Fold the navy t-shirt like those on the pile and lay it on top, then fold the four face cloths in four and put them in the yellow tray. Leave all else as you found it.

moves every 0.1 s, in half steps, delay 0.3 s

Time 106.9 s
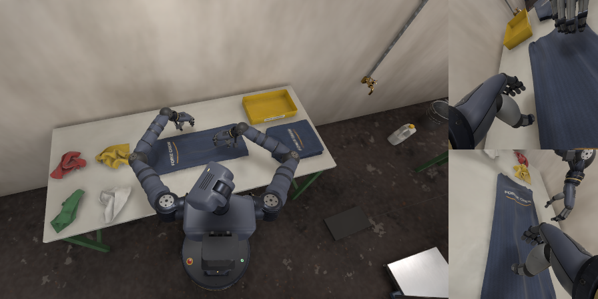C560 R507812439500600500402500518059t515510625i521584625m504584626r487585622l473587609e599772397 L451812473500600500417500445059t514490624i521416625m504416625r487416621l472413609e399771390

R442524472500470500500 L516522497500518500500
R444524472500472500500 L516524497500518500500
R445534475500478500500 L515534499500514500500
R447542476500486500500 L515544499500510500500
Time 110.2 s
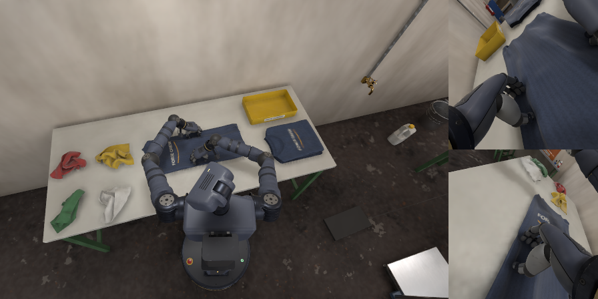C560 R474836424499600500404499472051t515516624i521581625m504582625r487579622l473581610e569786402 L461836472501600500404501472050t515484624i521419625m504418625r487420621l473418609e412781394

R502510501t500496501i500498499m500498500r500497500l500498500 Lt499505501i500501500m500501500r500503500l500503500
Rt500491502i500501500m500501501r500503500l500503500 L498506499499500502500t499510502i500497501m500498501r500497500l500497500
Rt499488502i500505501m500504501r500506500l500506500 Lt499513502i500495501m500496501r500494500l500494500
Rt499488501r500506500l500506500 L497506501t500512501i500494501m500496501r500494500l500494500
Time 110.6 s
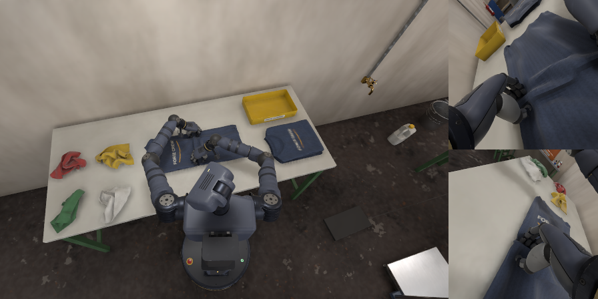C560 R474836424499600500404499472032t516528623i521575625m504575624r487573622l473575610e569787402 L461836472501600500404501472029t516471622i521427625m504425624r487427621l472425609e412781394

Rt499489501i500505501m500504501 Lt500510501i500494501
Rt500491500i500504500m500504501 Li500495500m500497501
Rt500493500 Lt500505500i500496500
Rt501499500i500501500m500502501r500496500l500498500 Lt500498500i500501500m500502501r500503500l500503500
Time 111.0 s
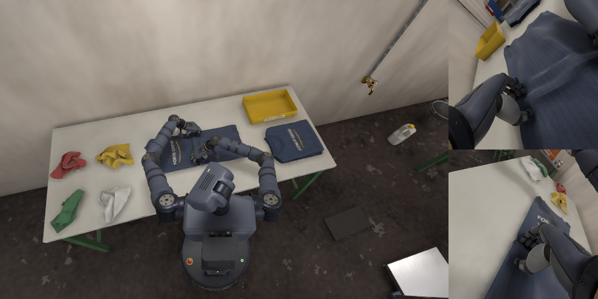C560 R474836424499600500404499472041t515520624i521576625m504576625r487577622l473580610e569786402 L461836472500600500404501472043t515481624i521424625m504423625r487423621l472420610e412781394

Rt501509500i500495500m500498500r500493500l500493500 Lt500490499i500505500m500502500r500506500l500506500
Rt501520497i500490499m500496499 Lt501479497i500511499m500505499
Rt502529494i500485498m500493499 Lt502470493i500516497m500507498r500504500l500504500
Rt503530491i499483496m500491498r500497500l500497500 Lt502474492i499516496m500509498r500504500l500504500
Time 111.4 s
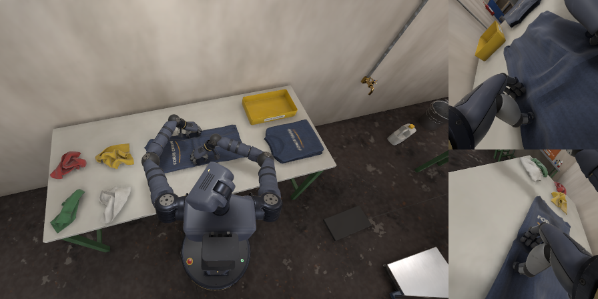C560 R474836424499600500404500472050t515513624i521578625m504578625r487578622l473581610e569786402 L461836472500600500404501472050t515486624i521421625m504422625r487422621l472420610e412781394

Rt502518494m500493499r500496500l500495500 Lt501485496i499511498r500506500l500506500
Rt501507499i500492499m500494500r500494500l500493500 L498506499t500497500m500505500r500507500l500507500
Rt500499502i500496500m500497501r500495500 Lt500502502i500504500m500503501r500506500l500506500
R502510501t499497502r500495500l500495500 L497508501t500504502i501503500r500505500l500505500
